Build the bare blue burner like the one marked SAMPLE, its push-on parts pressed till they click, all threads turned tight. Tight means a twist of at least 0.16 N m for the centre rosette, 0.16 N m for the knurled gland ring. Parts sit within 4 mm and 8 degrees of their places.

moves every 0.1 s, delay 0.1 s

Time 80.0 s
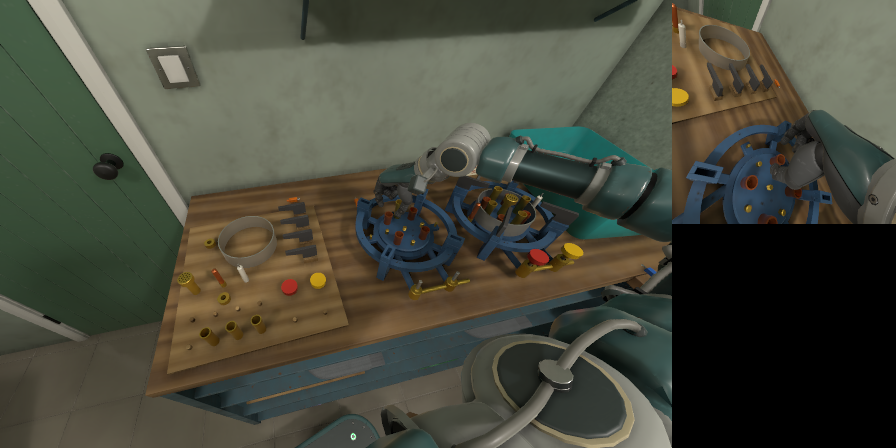C549 R534608357501600500423501564021t515522624i515572626m507544574r490540566l479539559e614552289 E472548

R449500465500467500500
R449501464500467500500
R449502464499468500500e475516533
R450502465499468500500
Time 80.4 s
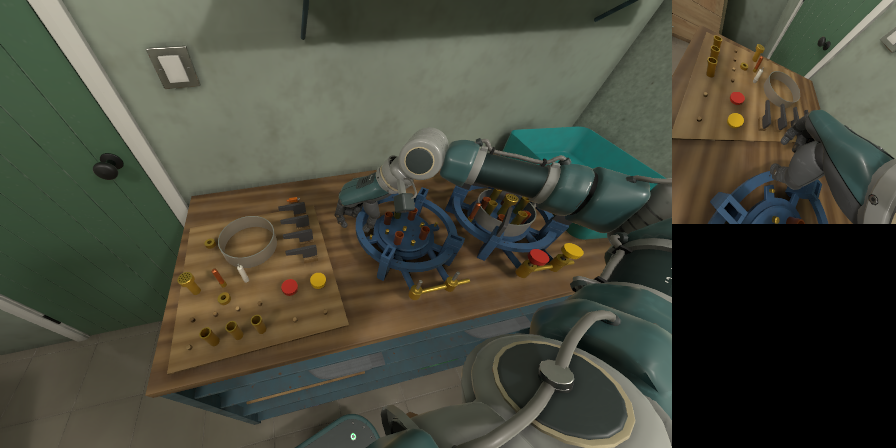C549 R512608342501600500402501520021t515522624i515572626m507544574r490540566l479539559e607560300 E472548

R450502465500468501500
R450504464500468501500
R450505464500468500500
R450506465500468500500
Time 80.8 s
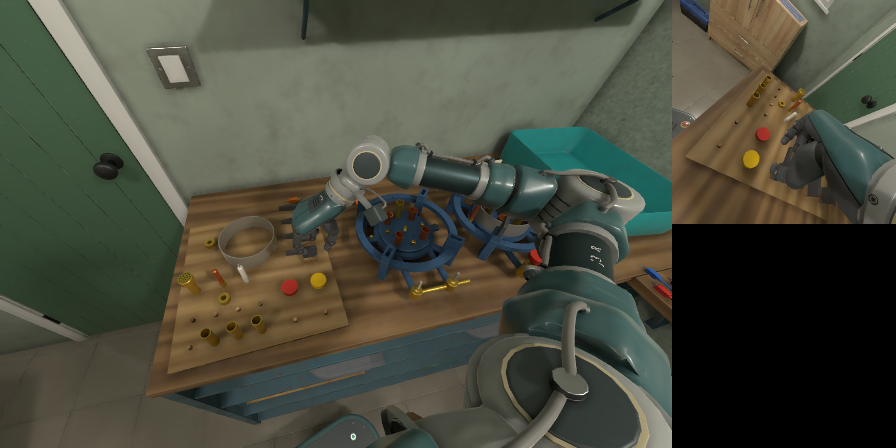C549 R490610327501600500404501471021t515522624i515572626m507544574r490540566l479539559e590568316 E472548

R449506465500468500500e439517528
R450507464500468500500e434512524
R450509464500468500500
R450511464499468500500
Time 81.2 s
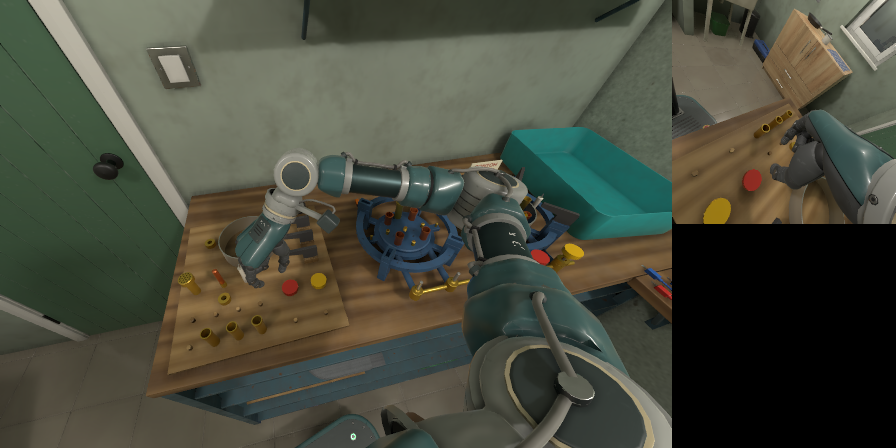C549 R469613312501600501429501429021t515522624i515572626m507544574r490540566l479539559e563575328 E472548

R450512465500469500500
R455514467500471501500
R461516471500475501500
R473517480500483501500e458506491
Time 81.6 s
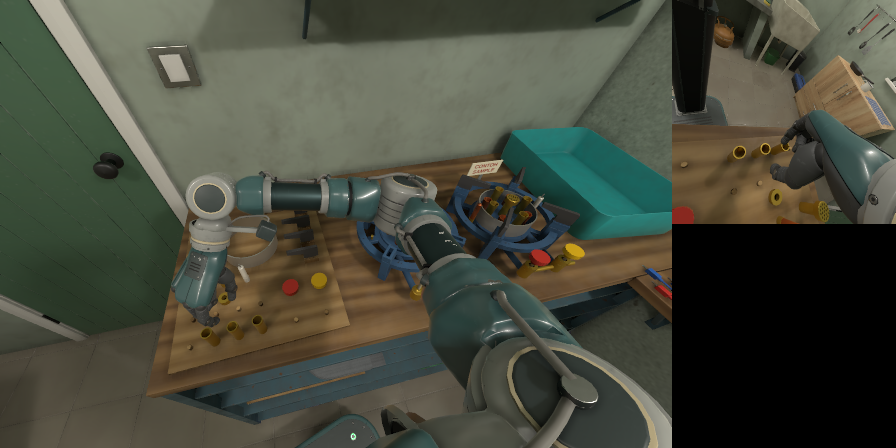C549 R448618298501600500469501405021t515522624i515572626m507544574r490540566l479539559e531580330 E472548

R484516488500490500500e476504493
R494510494
R499504497500499500500
R500500499
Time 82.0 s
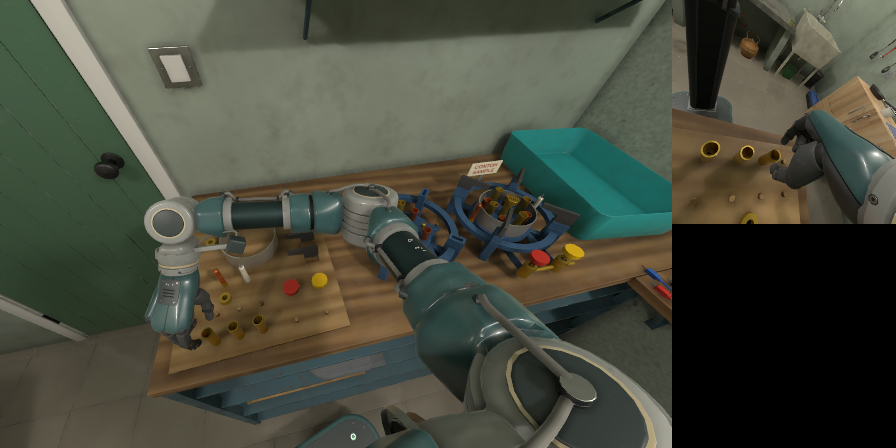C549 R440625292501600500487500401021t515522624i515572626m507544574r490541566l479539559e519583327 E472548

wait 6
R499500499
hold
R499499499
hold
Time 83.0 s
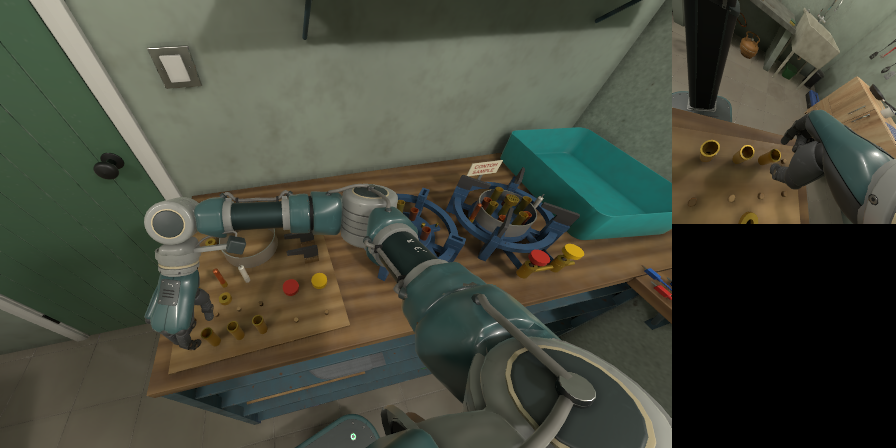C549 R440625292501600500487500401021t515522624i515572626m507544574r490541566l479539559e518583327 E472548

hold
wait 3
R500513498t500505500i500494500
R499525498501500501500
R499527499t500505500i500494500
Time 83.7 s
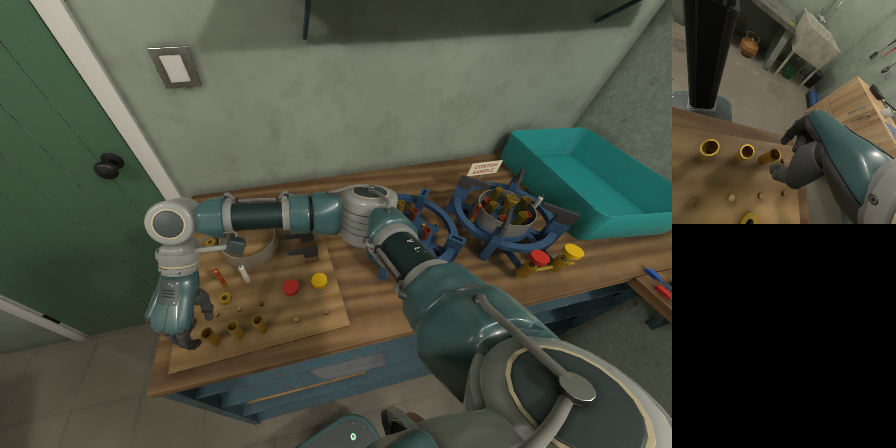C549 R440627292501600500487500401020t515523624i515571626m507544574r490541566l479539559e518584327 E472548

R500522499t500504500i500494500
R500513499t500504500i500494500
Ri501494500
Rt500504500i500498499
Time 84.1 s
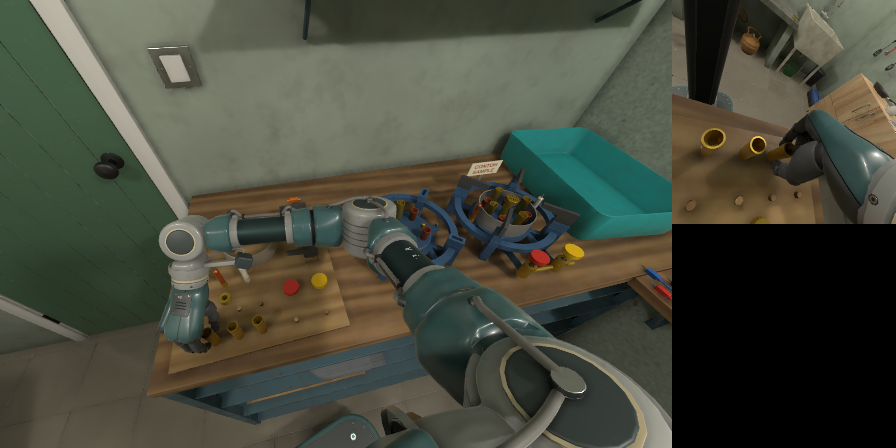C549 R440636292500600501487501401010t515529624i515563626m507544573r490541566l479539559e519588325 E472548

Rt500504500i500499499
Rt500501500i501495499
Rt500505499i501490498m500500499r500500499l500500499
Rt500509497i502486496m500500497r500500497l501500497
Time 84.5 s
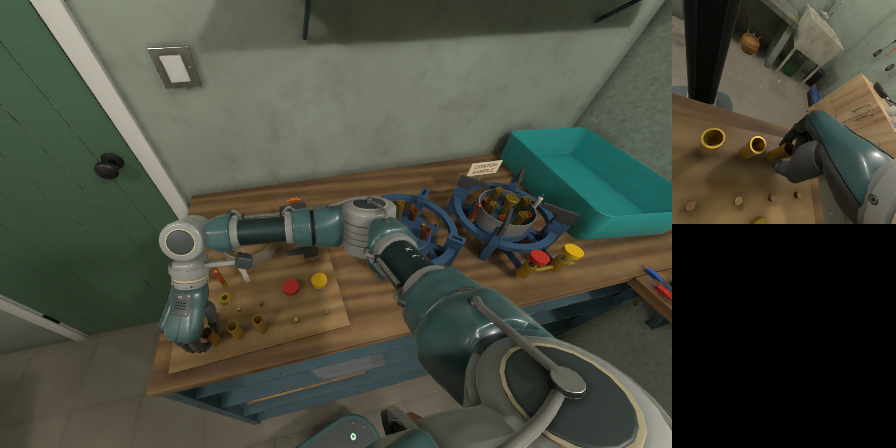C549 R440636292500600501487501401008t515531625i515562626m507544573r490541566l479539559e519588325 E472548

Rt502519493i504478491
Rt503530487i506468485m500500497r500500497
Rt504531486i506467483m500500497r500500497l500500498
Rt504531486m500500497l500500498
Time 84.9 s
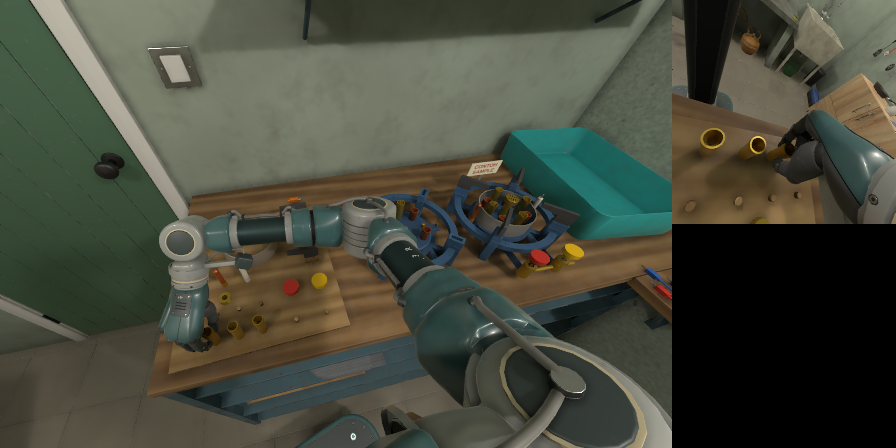C549 R440636292500600501487501401005t515532624i517560626m507544570r490540563l479539557e519589325 E472548

R500497499i506467483m500500497r500500497l501501498
R500494499m500500497r500501497l501501498
R499489499m500500497l500501498
R500484499
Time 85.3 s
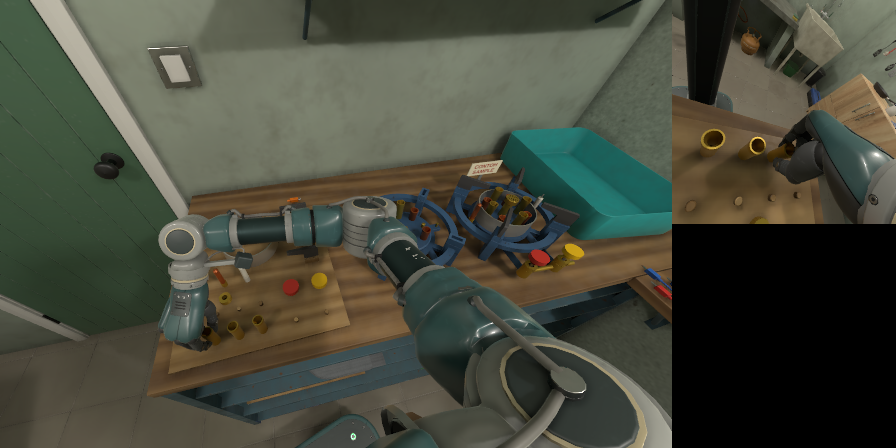C549 R440635292500600501487501401005t515532624i516560626m507544566r490541559l479540554e519588325 E472548

R503476501t505531486m500501498r500501498l500501498e502486506
R508470504500502499500
R519465512500506500500
R532465520500509500500m500500499r499501499l500501499
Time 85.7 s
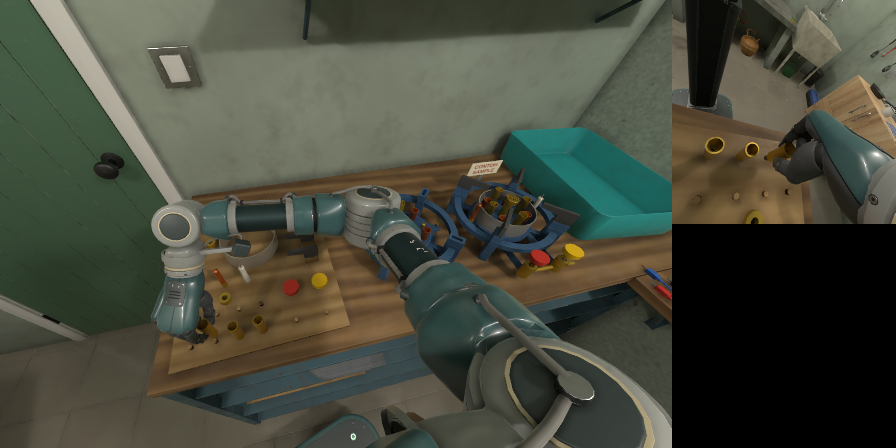C549 R441625293501600501486501401005t515532624i516560625m507545564r490542557l479541552e521583327 E472548

R542471526499511500500
R547478530499512500500e557487506
R549485532500513499500
R549489532500514499500
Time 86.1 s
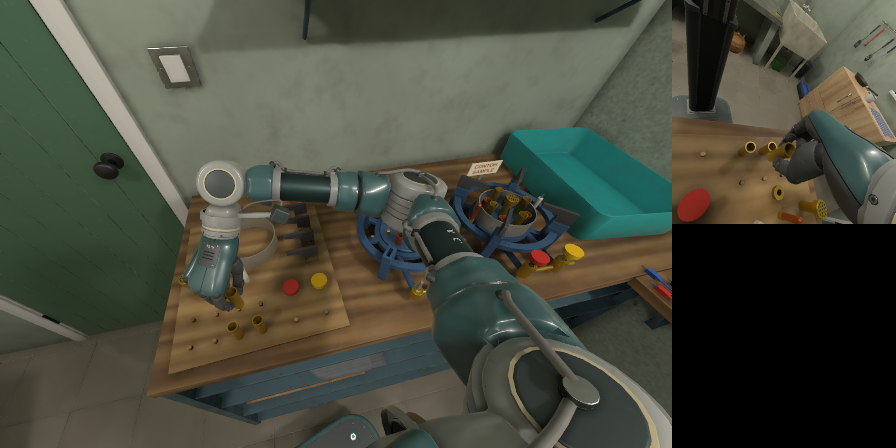C549 R458613304500600500470500404005t515532624i516560625m507545563r490542556l478542551e541577331 E472548

R550493531499514499500
R551495532500514500500
R551497532500514500500e555489482
R550499533500514500500e549488480
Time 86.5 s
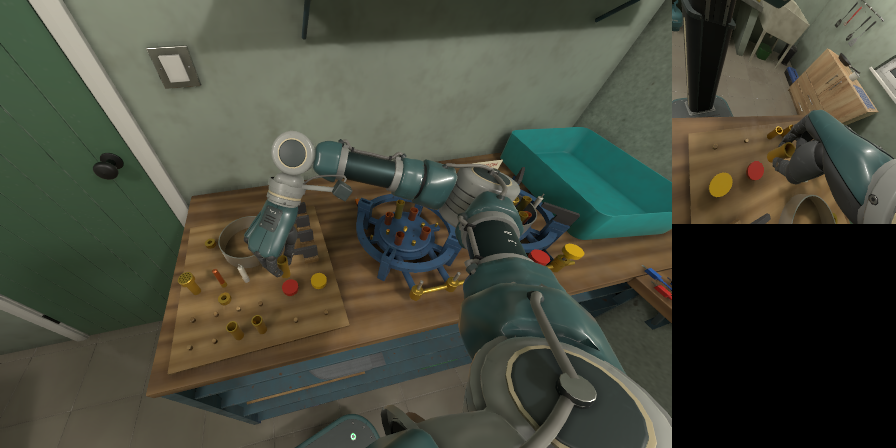C549 R480609319500600500451500413005t515532624i516560625m507545563r490543556l478542551e567574327 E472548

R550501533500513499500e545489478
R551503533500513499500e540489477
R550504532500514500500
R550505532500514500500
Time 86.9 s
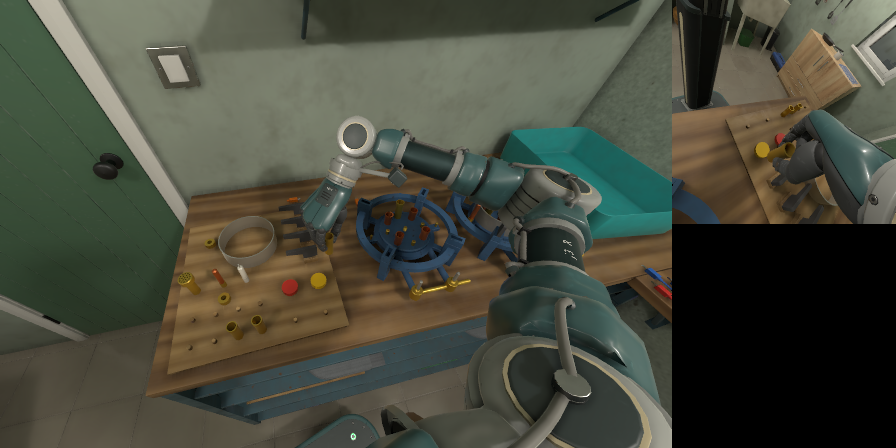C549 R503610334499600499434499425005t515532624i516560625m507545563r490543556l478542551e587569318 E472548

R551508532500514499500
R549509532500513499500
R545511529500512500500
R539513524500511500500
